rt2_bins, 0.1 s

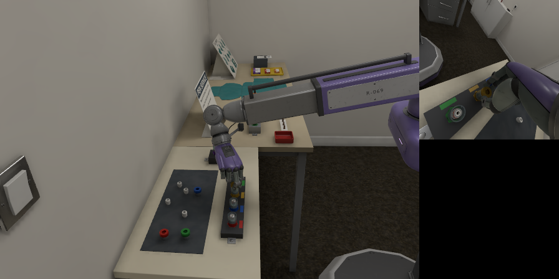R 625 196 65, 0 -1 -100, -61 80 0, 19, tips 14 29 122, 24 63 123, 6 64 123, -8 28 68, -17 30 59. Base. Camera 423 1030 671, 28 -84 -46, -96 -29 -6

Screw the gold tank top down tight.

0 128 128 128 128 128 88 243 128 128 128 128 128 128 128 128 128 128 128 128 128 128 128 128 128 128
